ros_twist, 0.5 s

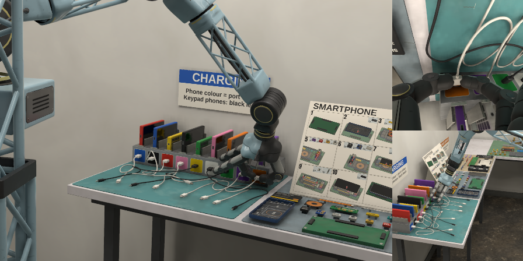R 687 -563 28, 47 5 -88, 22 96 17, 9, tips 0 -18 157, 30 124 158, 0 14 160, -30 125 157. Camera -938 -542 495, 97 10 -20, 12 -99 5

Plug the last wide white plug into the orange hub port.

twist: {linear: {x: 0.008, y: -0.002, z: 0.000}, angular: {x: 0.00, y: 0.00, z: 0.00}}
gripper: {position: 0.000}
thumb: {thumb_x: 0.000, thumb_y: 0.000, thumb_z: 0.000}
index: {index_x: 0.000, index_y: 0.000, index_z: 0.000}
middle: {middle_x: 0.000, middle_y: 0.000, middle_z: 0.000}
ring: {ring_x: 0.000, ring_y: 0.000, ring_z: 0.000}
